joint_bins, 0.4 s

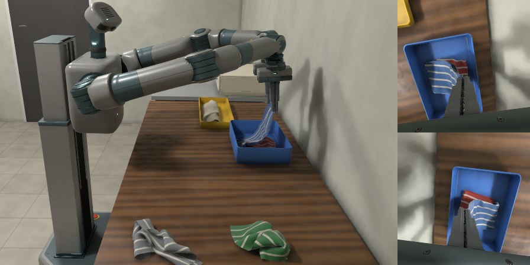R joints 109 13 -100 55 -73 89 132, 777 -85 207, 11 6 -99, -99 1 -11, 2. L joints 110 5 -102 49 -71 88 132, 779 23 205, 12 -6 -99, 99 -1 12, 3. Torso joints 569. Base. Camera 456 -1539 676, 1 93 -37, 100 0 2

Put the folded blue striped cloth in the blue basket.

121 121 126 112 123 122 118 0 120 121 126 110 124 122 117 5 128 128 128 128
